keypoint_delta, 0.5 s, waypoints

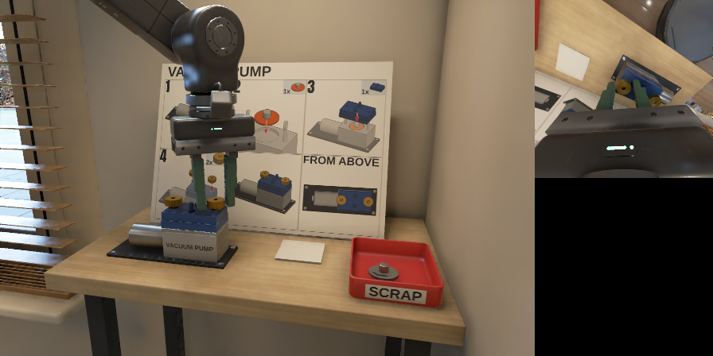R -77 180 555, 0 100 0, -94 0 -35, 32. Camera 273, 0 26 97, 100 0 0

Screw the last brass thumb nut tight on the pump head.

R501500499452501535546501467
